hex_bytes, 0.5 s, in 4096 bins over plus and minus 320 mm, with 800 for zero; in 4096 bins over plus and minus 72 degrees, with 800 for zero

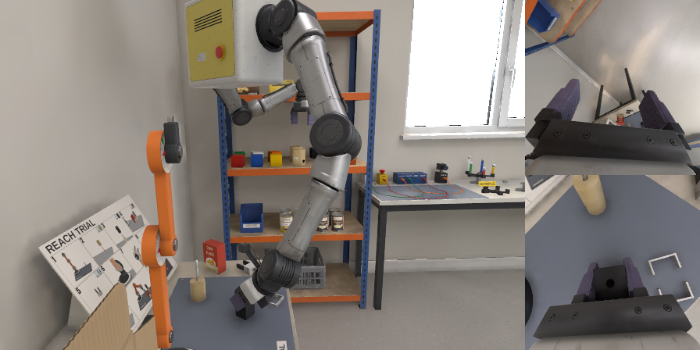R -63 492 762, -56 71 43, 61 0 79, 36. L 194 82 1610, 0 100 0, 65 0 -76, 94. Base. Camera 536, 0 21 98, 100 2 0

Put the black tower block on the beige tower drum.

8D27FC7A984E7EE7B3BAC800800800800800800000800800800
